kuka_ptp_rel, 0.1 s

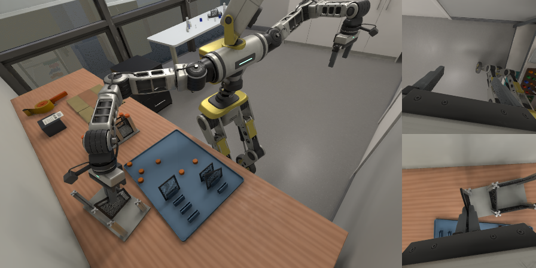R joints 68 114 -70 88 -95 75 46, 237 -704 1021, 13 -32 -94, -93 -37 0, 2. L joints 39 103 -24 116 106 -99 21, 300 431 1069, 0 0 -100, 0 -100 0, 110. Torso joints 417. Base. Camera 676 -583 1551, -63 34 -70, 58 80 -13

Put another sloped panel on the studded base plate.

R: PTP_REL {A1 0.06, A2 0.14, A3 -0.39, A4 0.04, A5 0.11, A6 -0.41, A7 -0.33}
R: GRIP(0.4)
